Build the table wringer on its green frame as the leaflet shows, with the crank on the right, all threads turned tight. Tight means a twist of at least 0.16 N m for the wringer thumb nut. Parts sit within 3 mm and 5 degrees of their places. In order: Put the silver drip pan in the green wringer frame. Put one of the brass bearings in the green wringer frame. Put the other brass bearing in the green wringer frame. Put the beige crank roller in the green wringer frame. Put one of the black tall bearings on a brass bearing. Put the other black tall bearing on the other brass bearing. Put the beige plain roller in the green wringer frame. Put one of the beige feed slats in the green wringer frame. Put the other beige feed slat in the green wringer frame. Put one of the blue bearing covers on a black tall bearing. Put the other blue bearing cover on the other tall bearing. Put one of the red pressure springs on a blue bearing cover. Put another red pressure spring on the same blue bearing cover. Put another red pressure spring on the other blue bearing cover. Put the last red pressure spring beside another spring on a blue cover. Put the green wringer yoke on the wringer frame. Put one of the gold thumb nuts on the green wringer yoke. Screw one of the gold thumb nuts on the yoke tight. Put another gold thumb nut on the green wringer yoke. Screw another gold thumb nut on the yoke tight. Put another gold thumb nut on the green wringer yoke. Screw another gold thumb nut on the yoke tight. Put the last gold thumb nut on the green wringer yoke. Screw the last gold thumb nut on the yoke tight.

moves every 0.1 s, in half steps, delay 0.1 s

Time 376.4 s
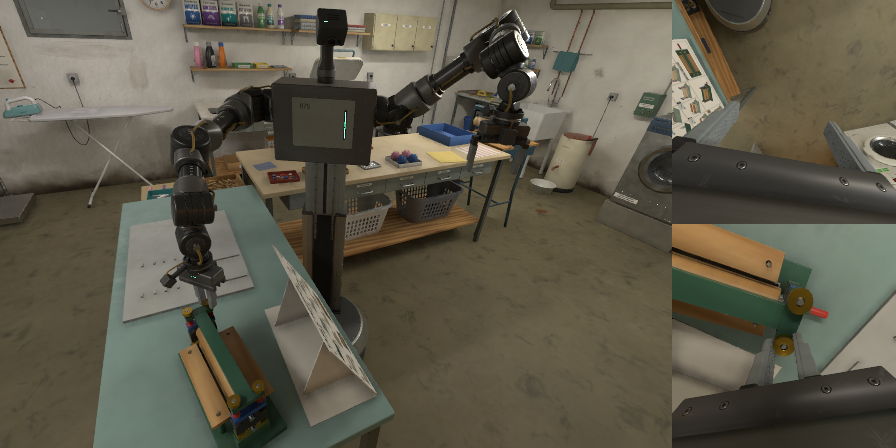C531 R419668413500600500411500546024e403577467 L608581459500600500600500495110e620502520

R500496500500630500500e499496498
R501496502502630501500
R501496502502632501500e506500498
R501496502502630499500e499496498
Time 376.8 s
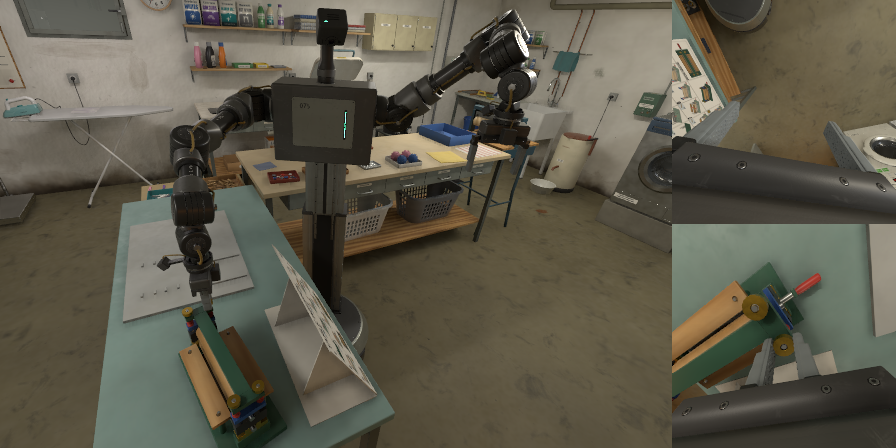C531 R419668413500600500480500598024e403578468 L608581459500600500600500495110e620502520

R501496502502630499500e501494498
R501496502502630499500e503500497
R501496502502632499500e503500497
R501496502502632499500e503502497
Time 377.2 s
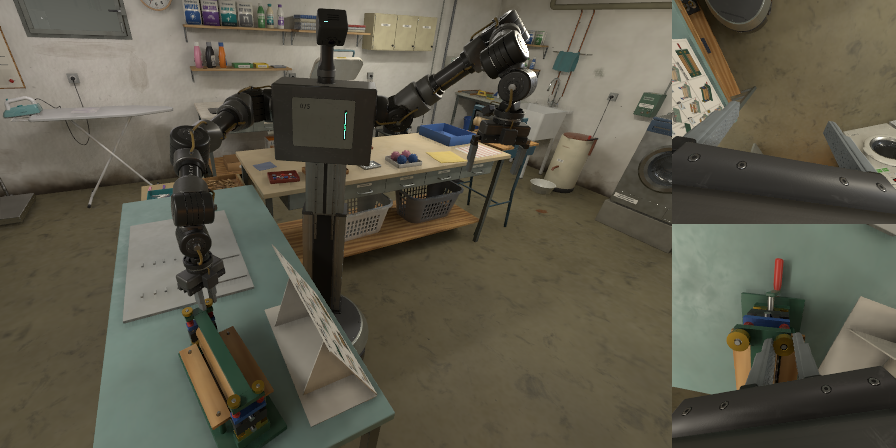C531 R419668413500600500563500577024e403578468 L608581459500600500600500495110e620502520

R501496502502632499500e503500497
R501496502502630499500e502498499
R501496502502630499500
R501496502502624499510e504510499
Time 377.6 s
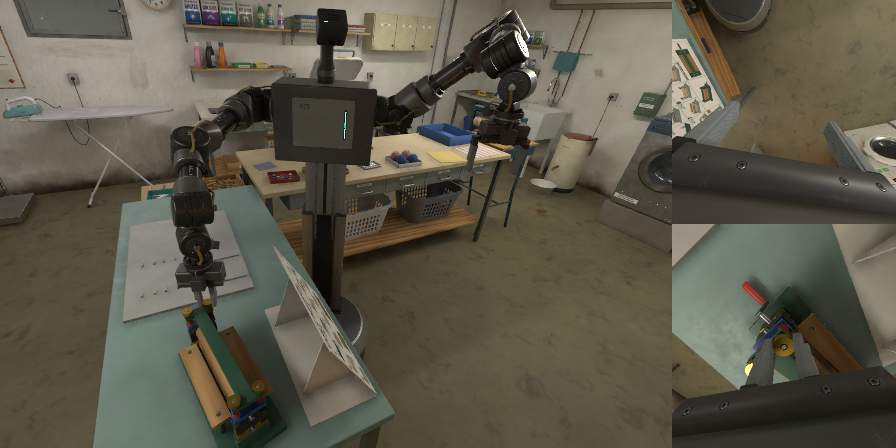C531 R419668413500600500600500500024e403578467 L608581459500600500600500495110e620502520

R502496501500584500507
R502496501500530500500
R499500504500460500500
R499502502500406500500
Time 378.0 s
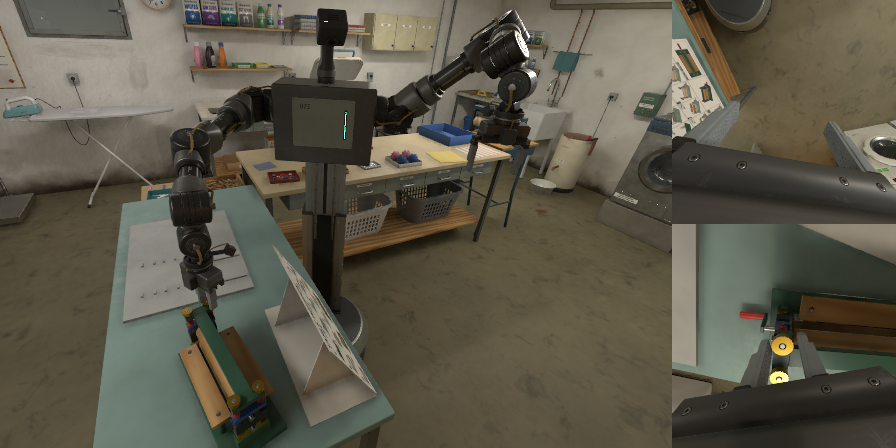C531 R419668412500600500584500445034e403579468 L608581459500600500600500495110e620502520

R498502501500374500500e501476496
R500500500500368500500
R500498500500370500500
R501498502500370500500
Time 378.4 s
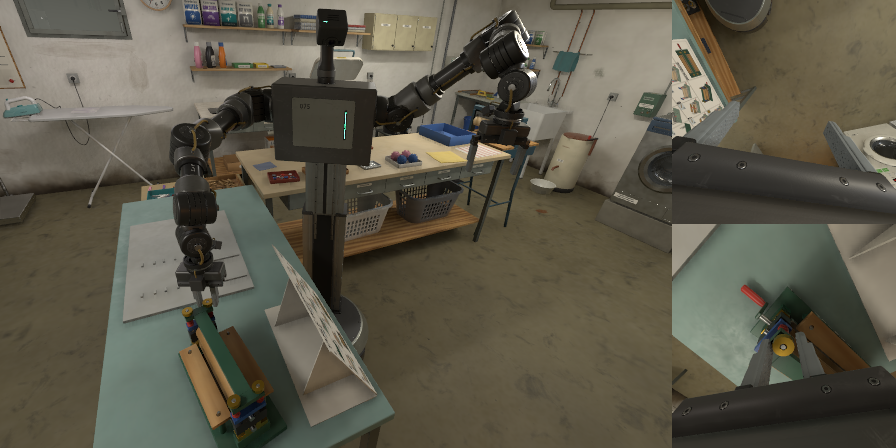C531 R419668413500600500599500515031e403575467 L608582459500600500600500495110e620502520

R501500502500368500500
R500500500499368498500
R498500501499370498500e500484500
R498498501500370500500e502492499
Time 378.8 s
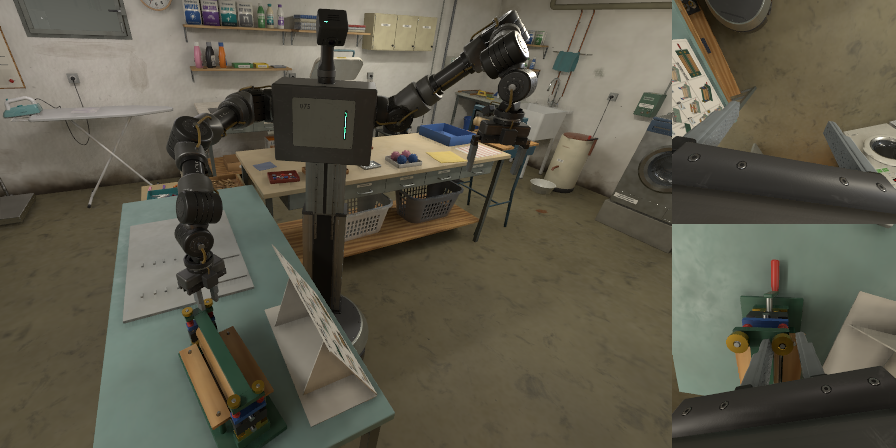C531 R419668413500600500560500580031e404571467 L608581459500600500600500495110e620502520

R500498500498368501500e499498498
R500500500500370500500
R500500500500368500500e502498501
R500500500500368500500e501502502
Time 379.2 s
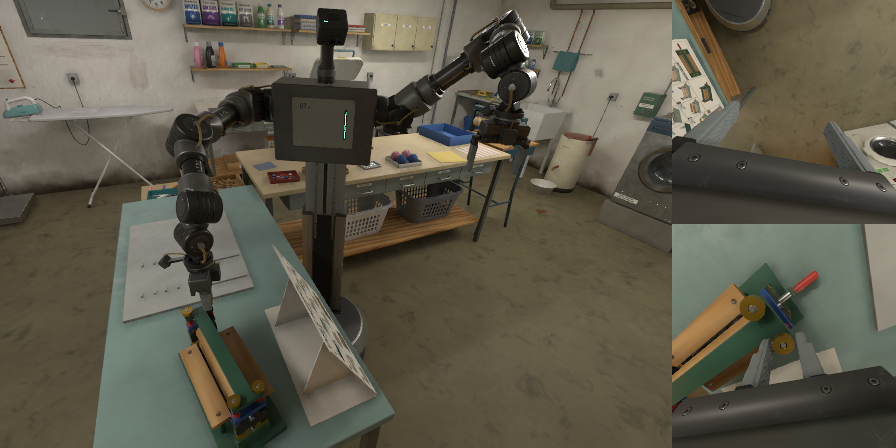C531 R419668413500600500465500594031e404570466 L608581459500600500600500495110e620502520

R500500500499370498500e497504503
R500498500499370498500e499498502
R500500500498370499500e496496501
R500502500498368499500e496502501
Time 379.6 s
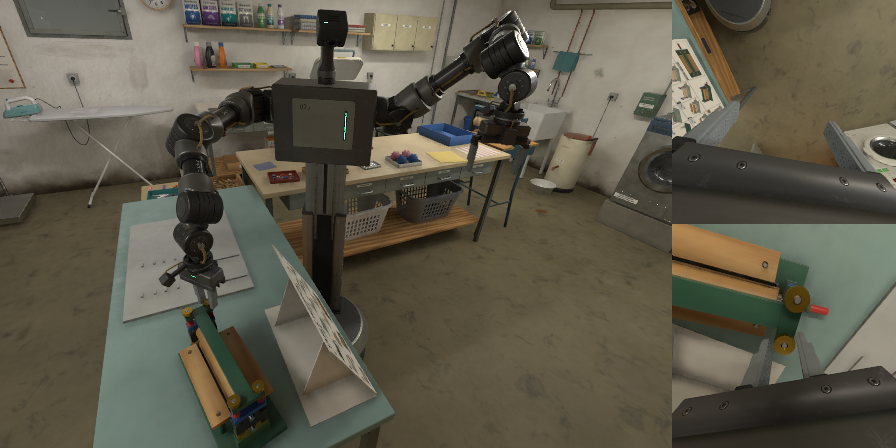C531 R419668413500600501405500532031e405570466 L608581459500600500600500495110e620502520

R500500500500368500500e502502501
R501500502500370500500e501502502
R500500500500368500500e502500501
R500498500499368498500e499500502
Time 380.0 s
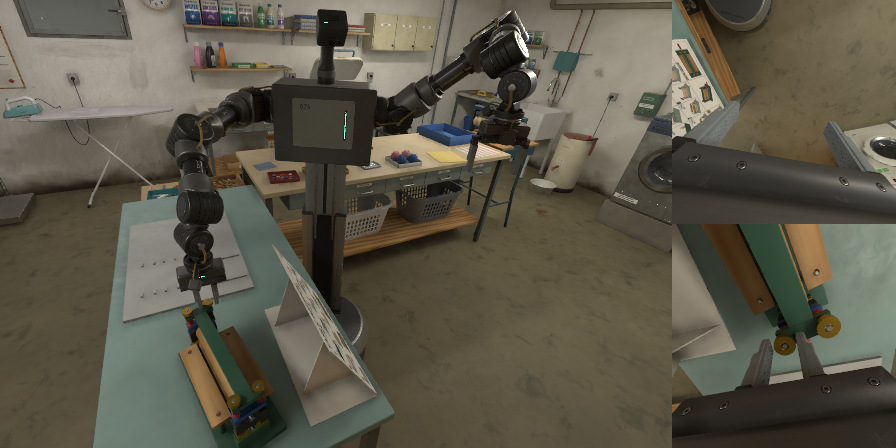C531 R419668413500600500410500456031e405570466 L608582459500600500600500495110e620502520

R500500500500368500500e502502501
R500498500499376498479
R501502502500418500500
R500498500500462500500
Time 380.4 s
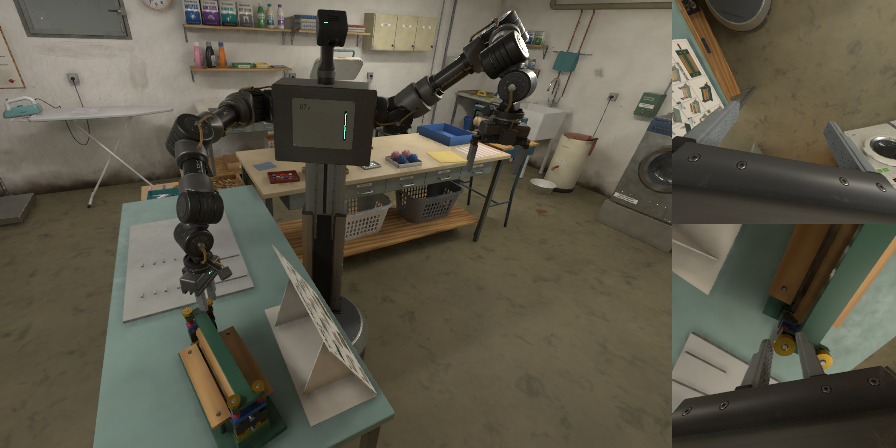C531 R419668413500600500478500403031e405570466 L608582459500600500600500495110e620502520

hold
hold
hold
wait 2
R501498502500550500500
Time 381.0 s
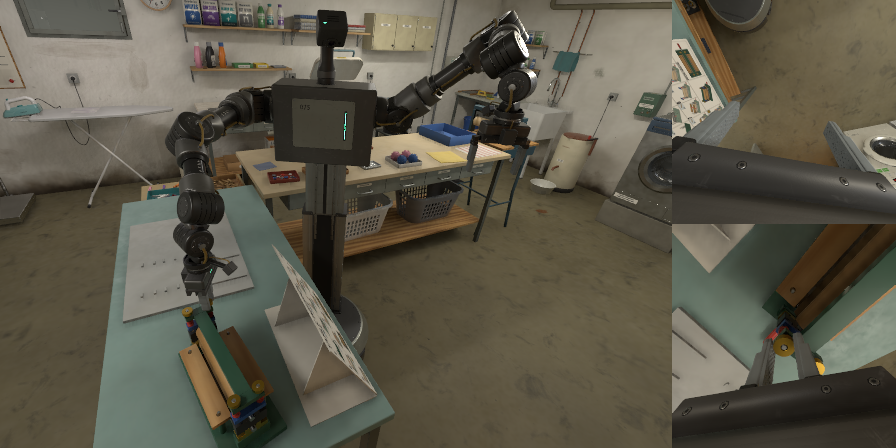C531 R419668413500600500504500400025e405569466 L608581459500600500600500495110e620502520

R501498502500600500500
R501498502500628500500
R501498502500630500500
R501498502500632500500
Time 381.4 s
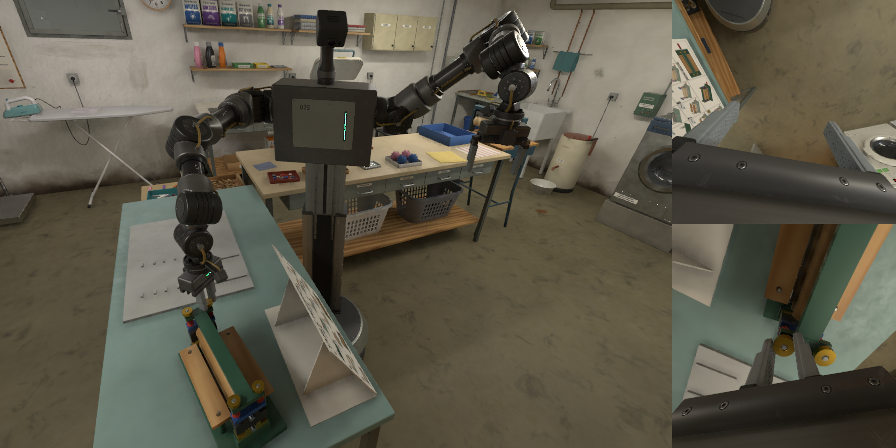C531 R419668413500600500454500411025e404572467 L608582458500600500600500495110e620502520

R501498502500632500500
R501498502500634500500
R501498502502632499500e504514501
R501498504502630499500e504504499
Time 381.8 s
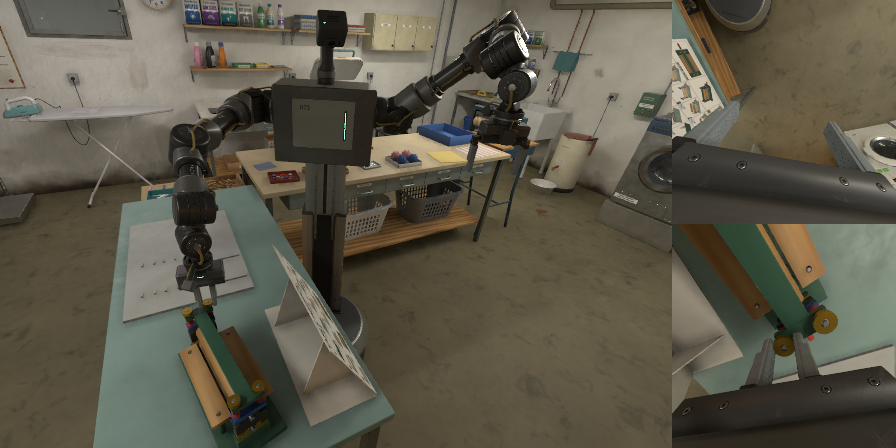C531 R419668412500600500405500470025e403577467 L608581459500600500600500495110e620502520

R501498504502630501500e506500500
R503498503502632499500e501498498
R503498503502630499500
R503498503502630499500e503500497
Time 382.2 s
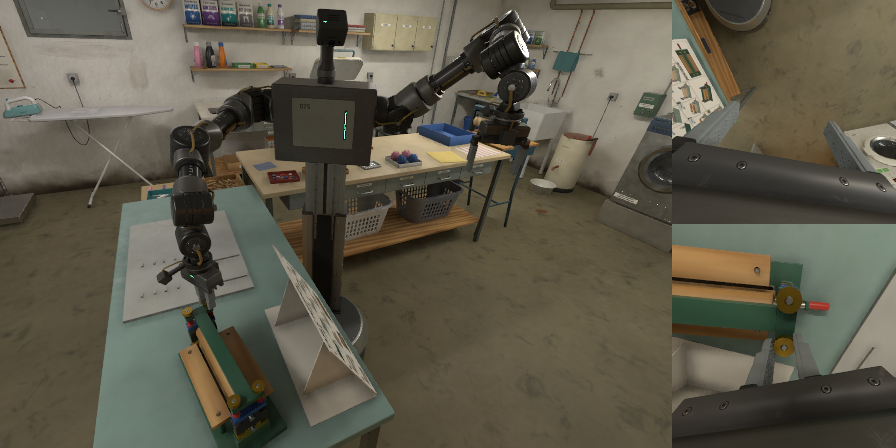C531 R419668412500600500424500564025e403578468 L608582459500600500600500495110e620502520

R503498503502630499500
R502498501502630501500e506498500
R502498501502632499500e505498496
R502498501502630499500e504494499
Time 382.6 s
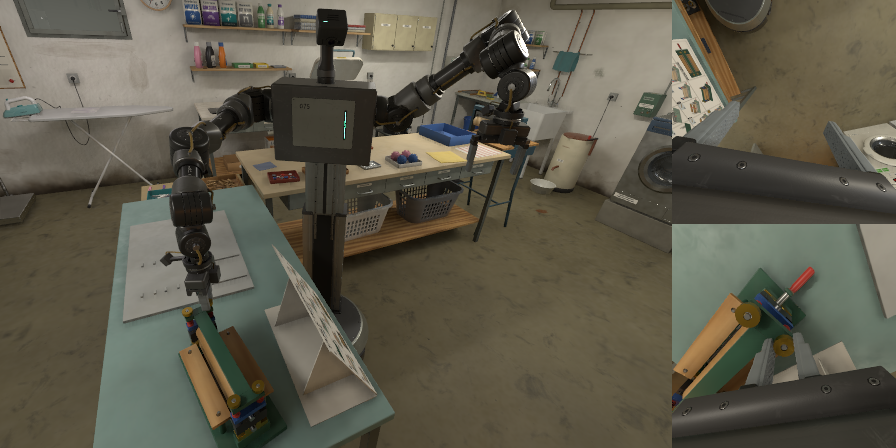C531 R419668413500600500490500600025e403578468 L608581459500600500600500495110e620502520

R502498501502630499500e506500498
R502498501502630499500e504500499
R502498501502632499500e504500499
R502498499502630499500e504498501
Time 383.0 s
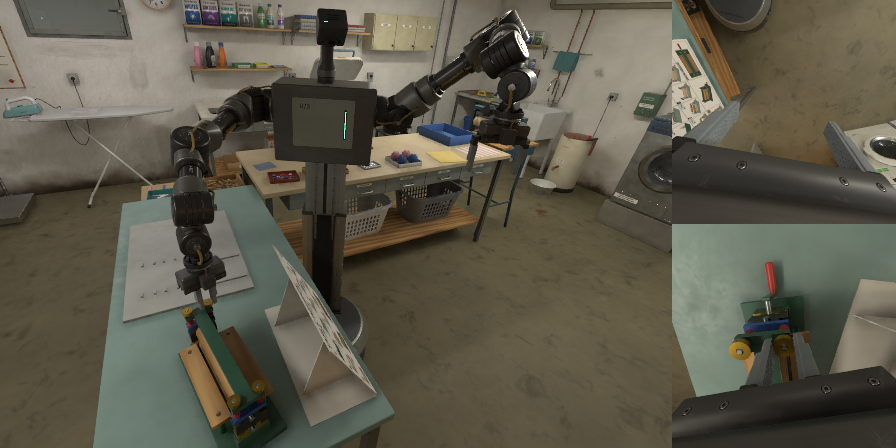C531 R419668413500600500579500562025e403578467 L608581459500600500600500495110e620502520

R502498499500632500500e502498499
R502498499500630500500
R502498499500624500510
R500498500500582500506
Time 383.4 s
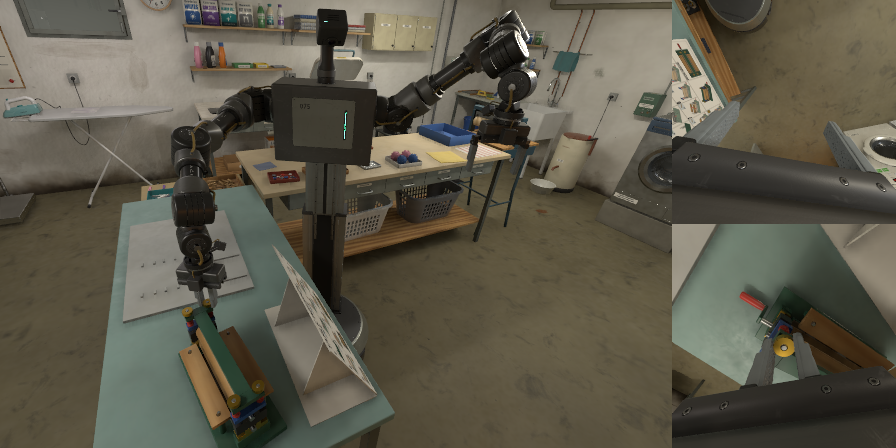C531 R419668413500600500599500489025e404578467 L608581459500600500600500495110e620502520

R500498500500528500500
R498500501500460500500e498488501
R500500500499406498500
R500500500499376498500
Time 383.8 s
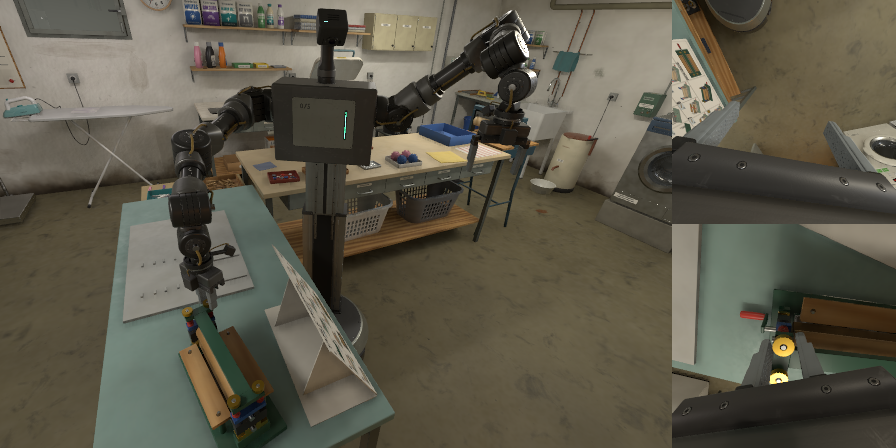C531 R419668413500600500589500454031e404579467 L608581459500600500600500495110e620502520

R499500502500368500500
R500498500498370501500e499470496
R500500500498370501500
R500500500500370500500
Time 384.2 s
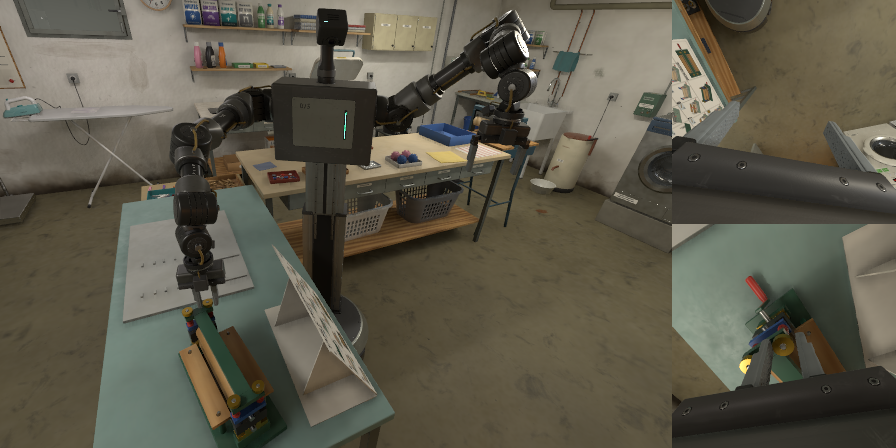C531 R419668413500600500593500537031e404575467 L608582459500600500600500495110e620502520

R501500502500368500500
R498500501500370500500e503486497
R500498500499368498500e499492502
R500500500499368498500e498502501
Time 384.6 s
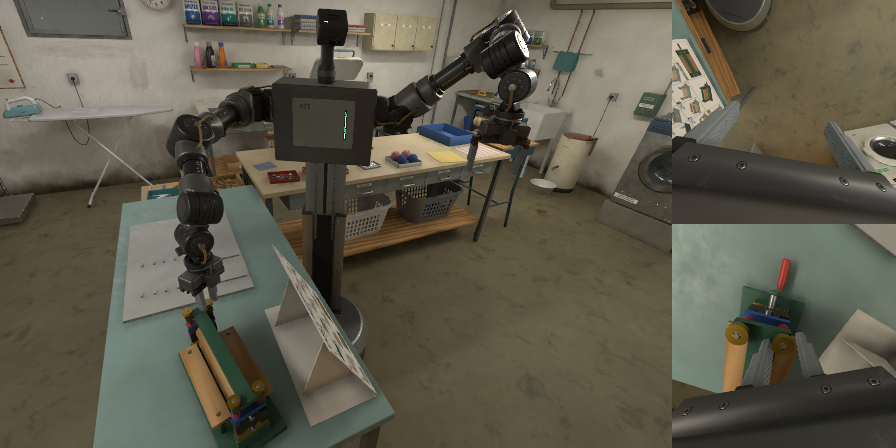C531 R419668413500600500530500595031e404570466 L608582459500600500600500495110e620502520

R500500500499368498500e500498500
R498500501498370501500e498500499
R500498500498370501500e498498501
R501500502500368500500e502502499
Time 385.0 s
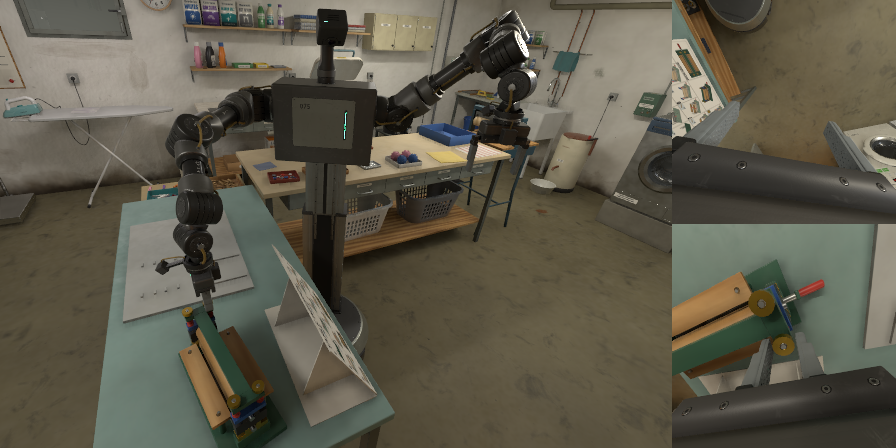C531 R419668413500600500445500583031e404570466 L608581459500600500600500495110e620502520

R500502500500370500500e504502499
R500500500500368500500e502500501
R500500500499368498500e500498500
R500498500499368498500e498502501
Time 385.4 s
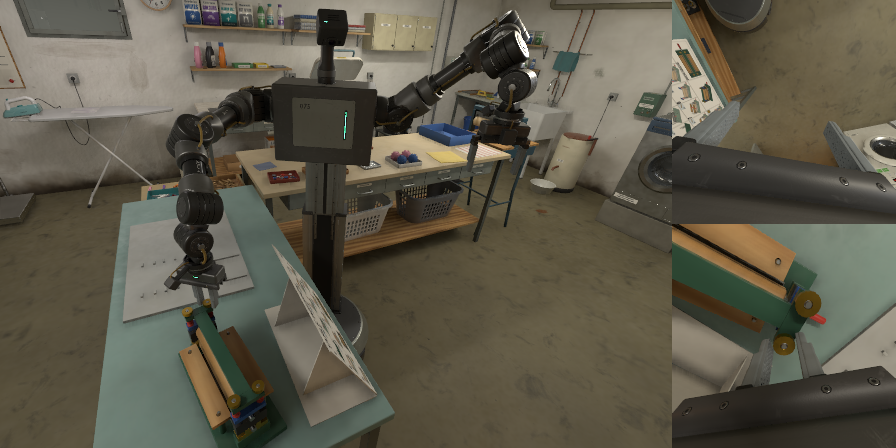C531 R419668413500600500402500521031e405570466 L608581459500600500600500495110e620502520

R500498500499368498500e499502502
R500500500498368501500e498502501
R500500500498370501500e499498498
R500500500500368500500e502498501
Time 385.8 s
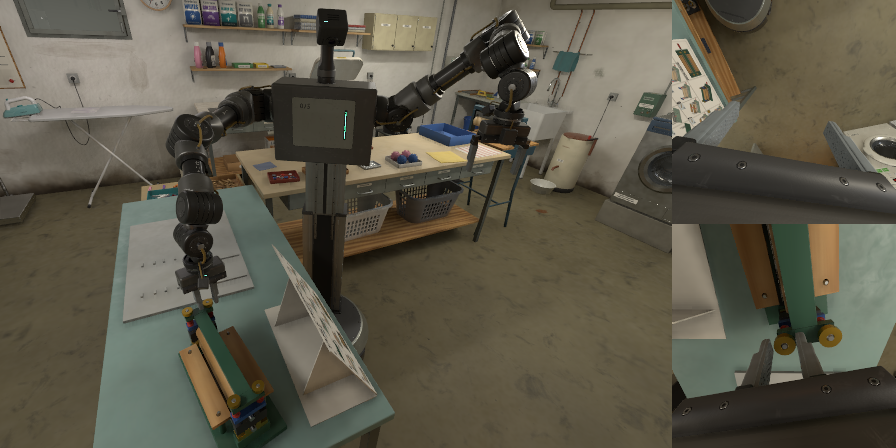C531 R419668413500600500430500429031e404570466 L608581459500600500600500495110e620502520

R498498501500376500479
R501500502500418500500e500500500
R500498500500464500500
hold
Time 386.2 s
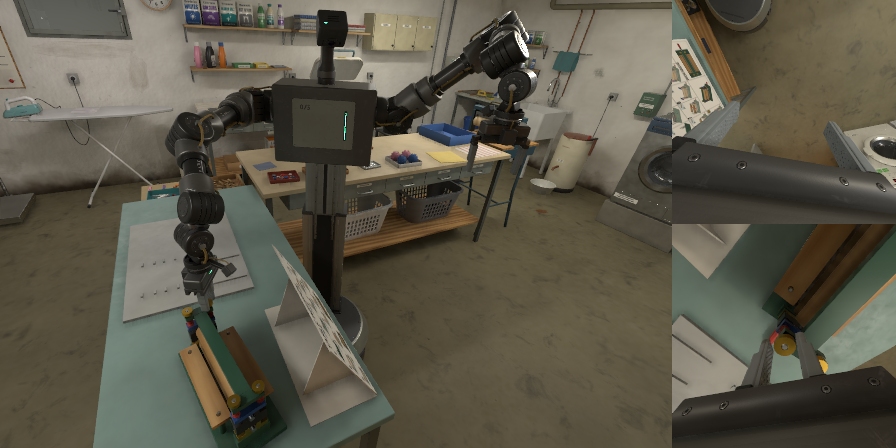C531 R419668413500600500497500400031e405569466 L608582459500600500600500495110e620502520

hold
hold
hold
hold
R501502502500548500500
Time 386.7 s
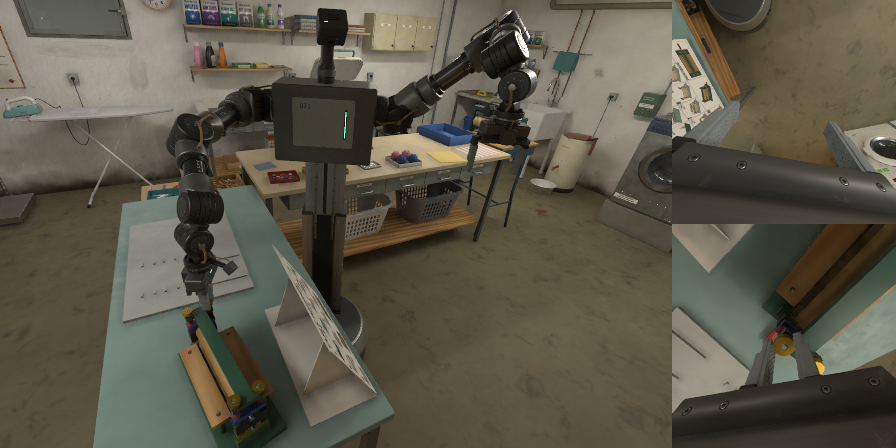C531 R419668413500600500504500400025e405570466 L608582459500600500600500495110e620502520

R501502502500598500500
R501502502502628499500
R499502502502632499500
R499502502500634500500
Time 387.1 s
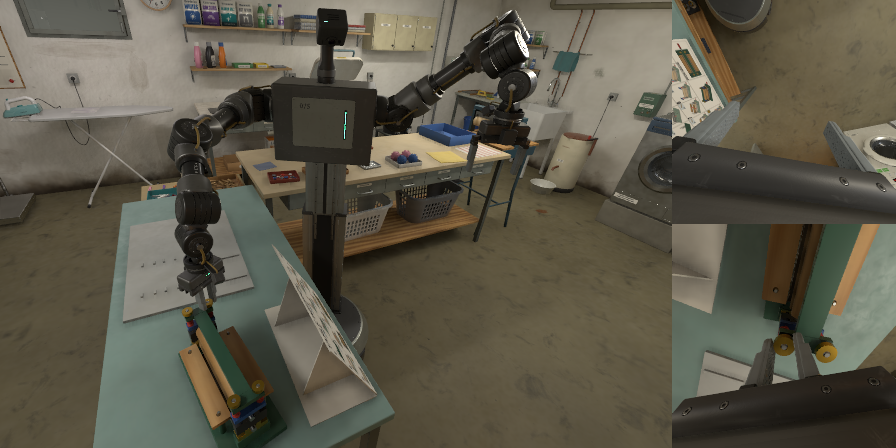C531 R419668413500600500445500416025e404573467 L608581459500600500600500495110e620502520

R501502502500634500500
R501502502500632500500e499516502
R501502502500632500500
R501502504502632499500e501504502
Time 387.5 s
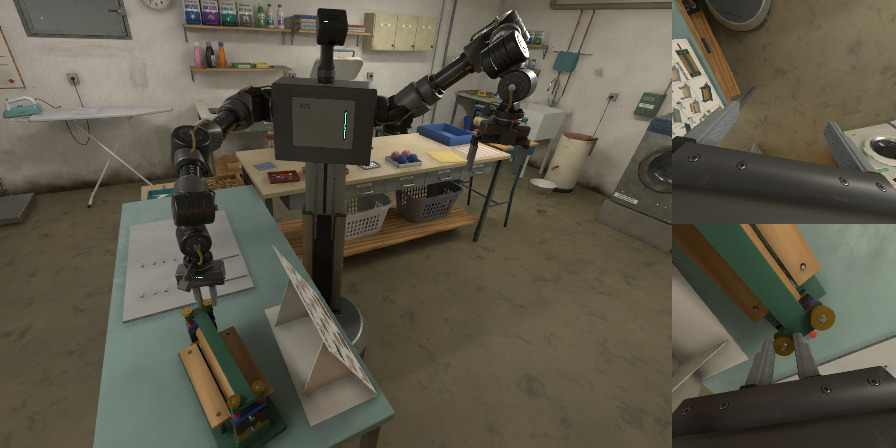C531 R419668412500600500400500490025e404577467 L608581459500600500600500495110e620502520

R501502504502632499500e499500502
R501502504502632499500e500496500
R501502504502634499500
R503502503500632500500e498500501
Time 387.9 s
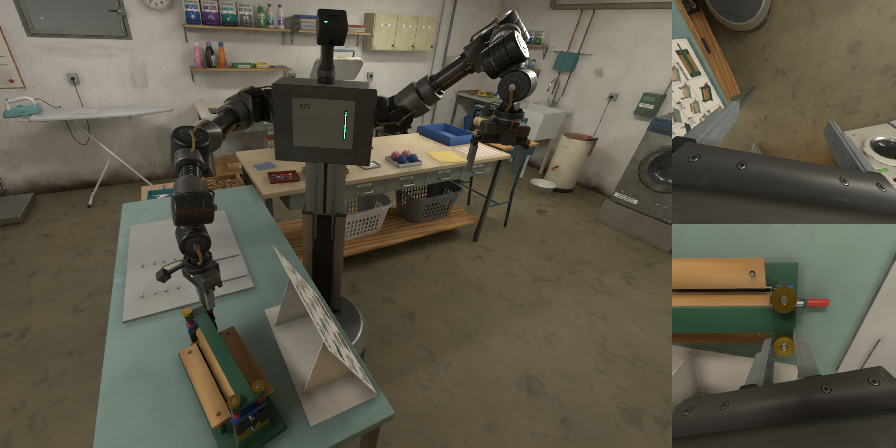C531 R419668412500600500430500572025e403578467 L608581459500600500600500495110e620502520

R503502503500632500500e499502498
R502502501502634499500e504500501
R502502501502632499500e504502501
R502502501502630499500e504500501
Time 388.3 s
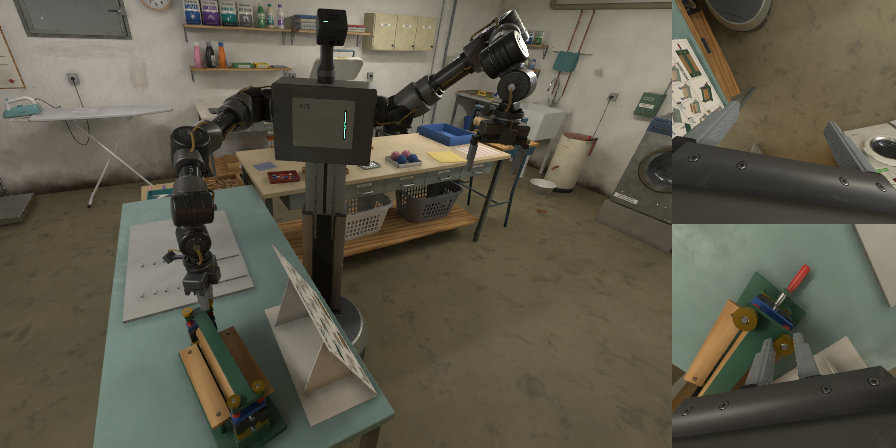C531 R419668413500600500512500599025e403578467 L608581459500600500600500495110e620502520

R502502501502626499500e502500501
R502502501500606500500
R502502501500580500500e501504498
R502502499502566499500e504498501
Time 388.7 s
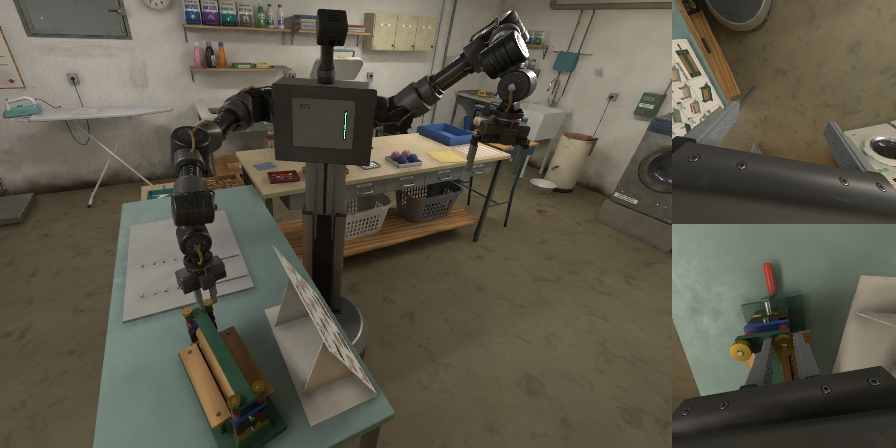C531 R419668413500600500574500567025e403578468 L608582459500600500600500495110e620502520

R502502499502564499500
R502502499500564500500e502500499
R502502499500560500500
R501502502499540498500
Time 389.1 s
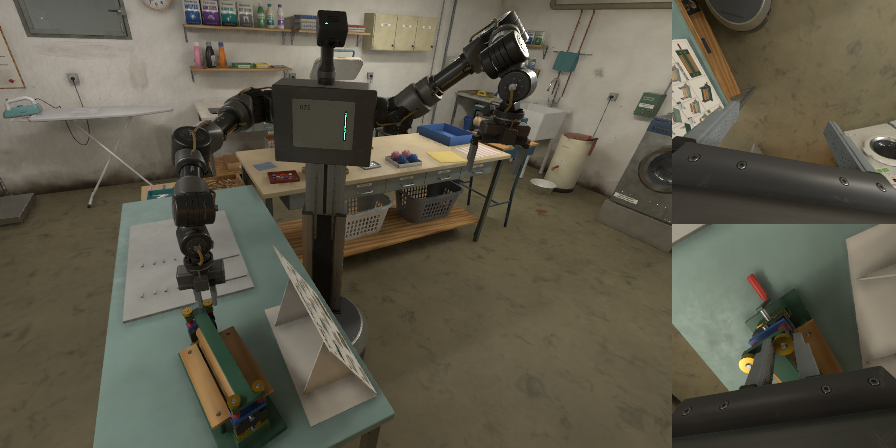C531 R419668413499600500597501526025e404578467 L608581459500600500600500495110e620502521

hold
hold
hold
R500500500500500500500
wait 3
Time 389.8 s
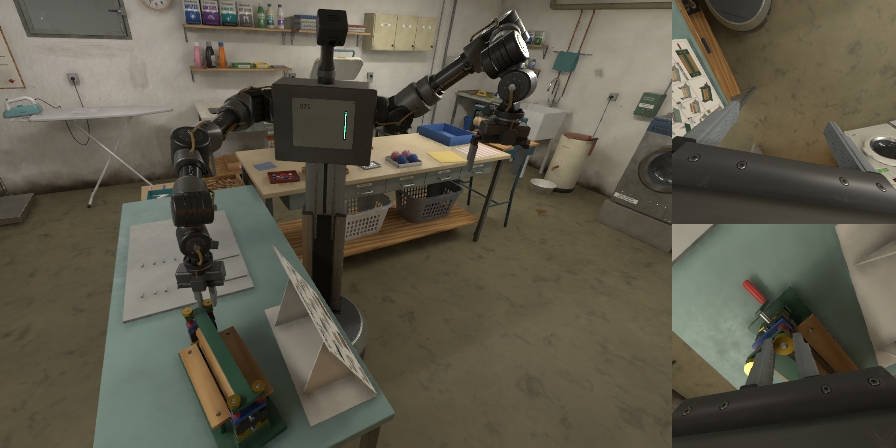C531 R419668412500600500599500514024e403578467 L608581459500600500600500495110e620502520

R500500500500500500510
hold
hold
hold
hold
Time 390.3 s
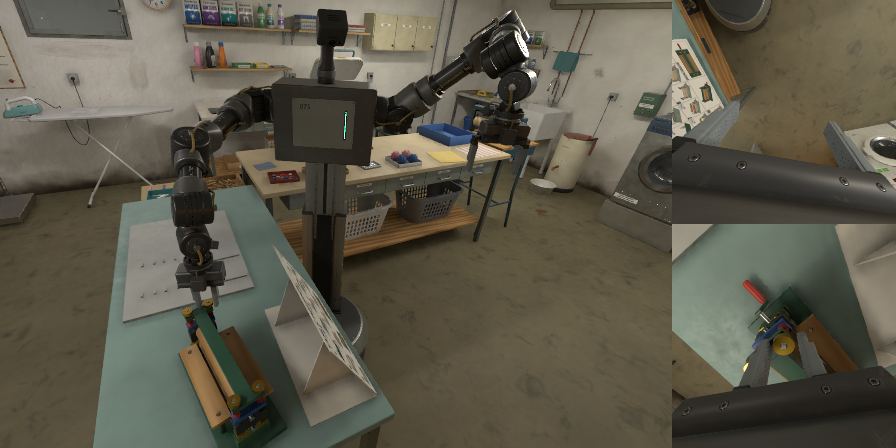C531 R419668412500600500599500514034e403578467 L608581459500600500600500495110e620502520

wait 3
R500500500500502500500
hold
R500502500502502499500
hold
hold
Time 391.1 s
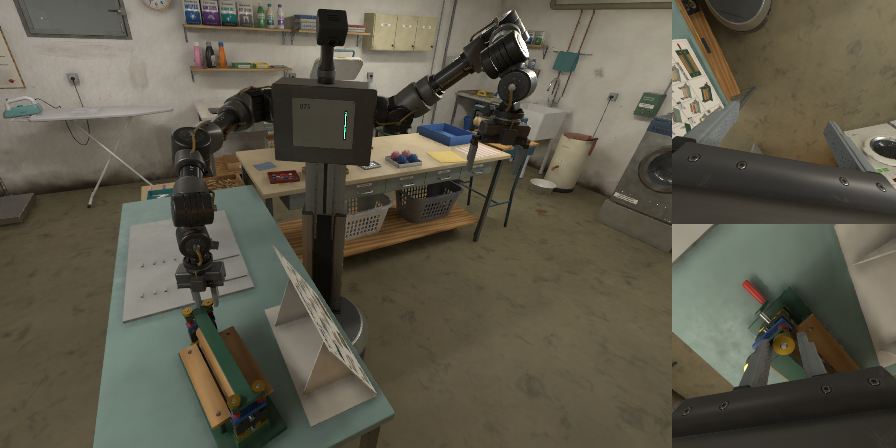C531 R419668412500600500599500513034e404578467 L608581459500600500600500495110e620502520

hold
R499476502
R499452504e479456500
R499426511e466428504
R502416527e454414507
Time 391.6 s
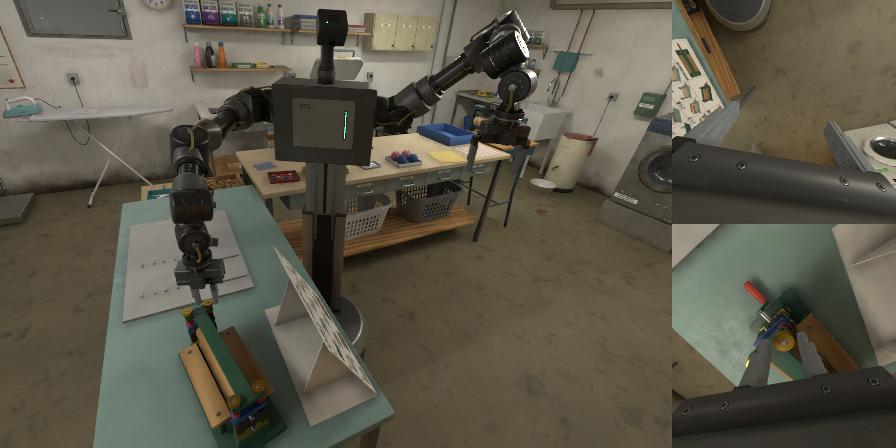C531 R419666413500600501599500513034e402575467 L608582459500600500600500495110e620502520

R500412544e443410519
R503420558e439418526
R501440554e449440526
R502458541e468460518
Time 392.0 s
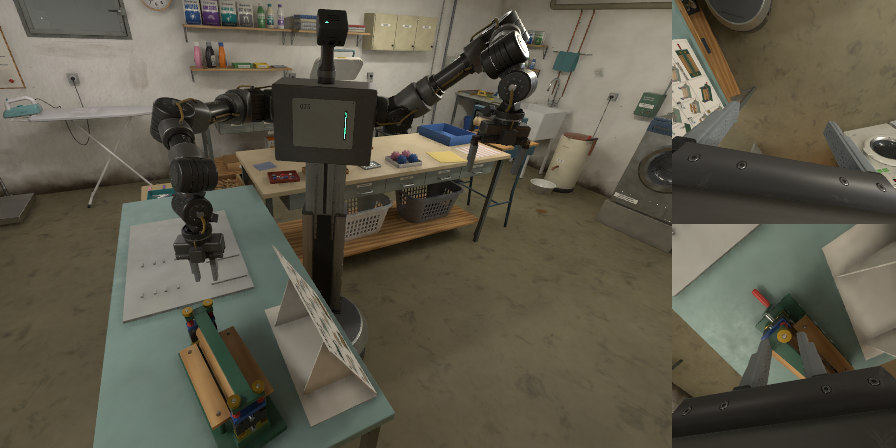C531 R419648420500600500599500513034e392559471 L609582459500600500600500495110e620502520

R502478520e488478508
hold
hold
hold
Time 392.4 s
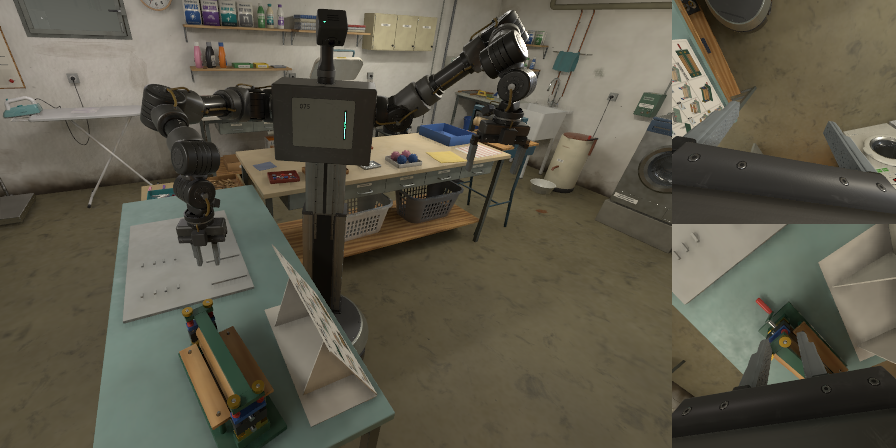C531 R420643425500600500599500513034e388553473 L608581459500600500600500495110e620502520

hold
R499500502
hold
hold
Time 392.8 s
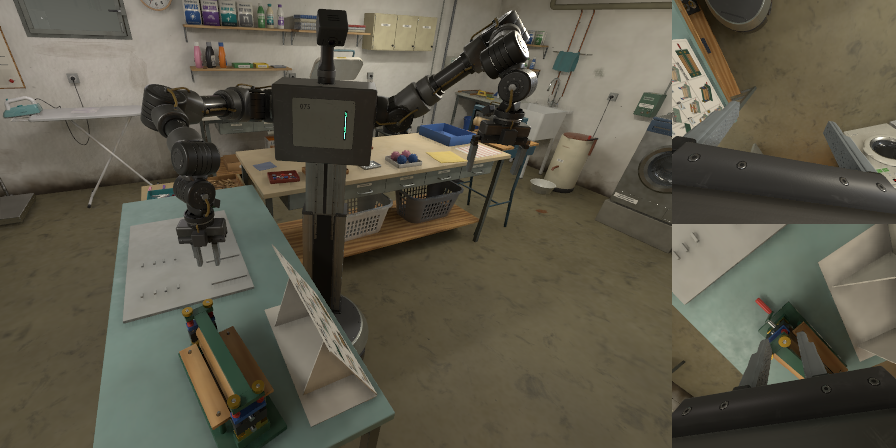C531 R420643425500600500599500513034e388553473 L608581459500600500600500495110e620502520

hold
hold
hold
hold
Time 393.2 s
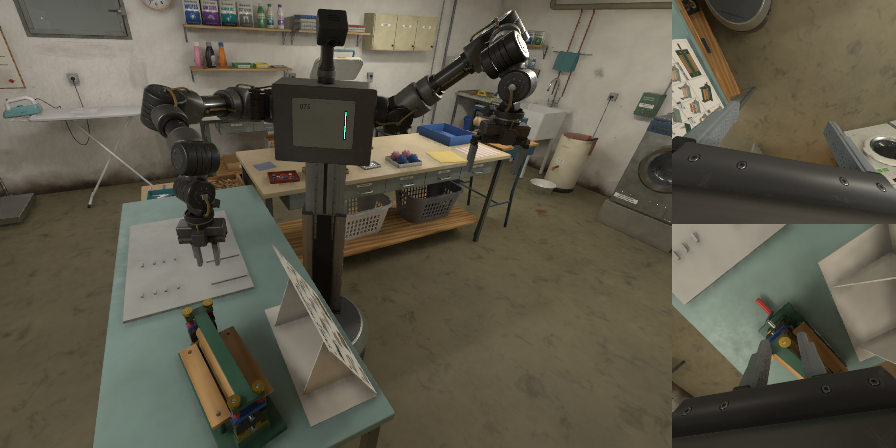C531 R420643425500600500599500513034e388553473 L608581459500600500600500495110e620502520

hold
hold
hold
hold
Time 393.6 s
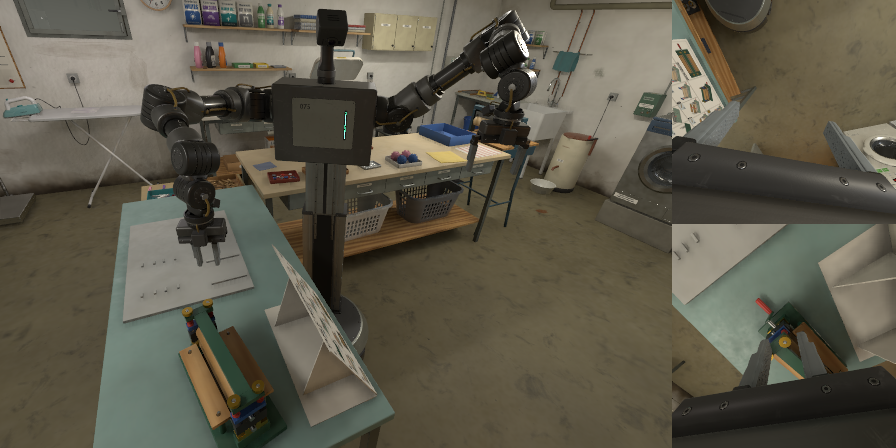C531 R420643425500600500599500513034e388553473 L608581459500600500600500495110e620502520

hold
hold
hold
hold
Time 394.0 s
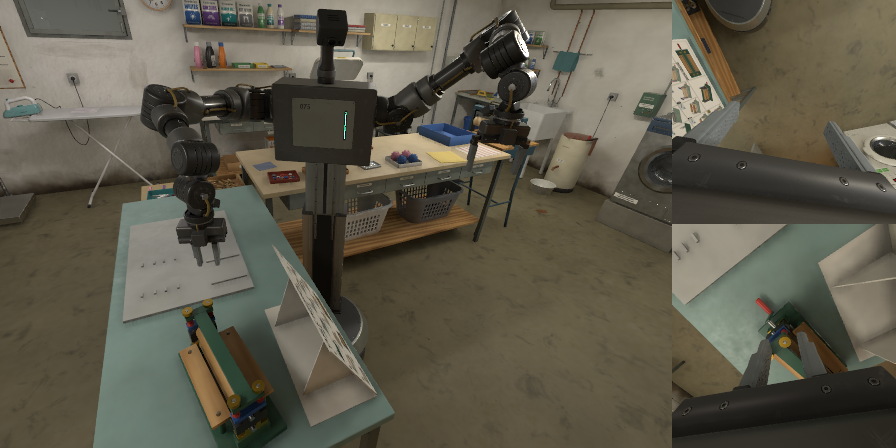C531 R420643425500600500599500513034e388553473 L608581459500600500600500495110e620502520

done
